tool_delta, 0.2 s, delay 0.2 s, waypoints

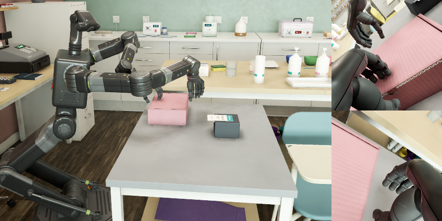R 136 554 1824, 0 100 0, 31 0 95, 45, tips 16 16 124, 21 77 126, 4 76 125, -12 77 122, -27 79 109. L -69 564 1829, 28 96 -2, -95 28 10, 45, tips 15 -17 125, 21 -76 125, 4 -79 126, -13 -77 121, -28 -80 110. Base. Camera 651, 0 32 95, 100 1 0

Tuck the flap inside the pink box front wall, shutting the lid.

R493489479494497506485t499510500i500493499m500495500r500495500l500490500 L499494476498500500498t500500500i500500500m500506500r500500500l500500500 B500500500
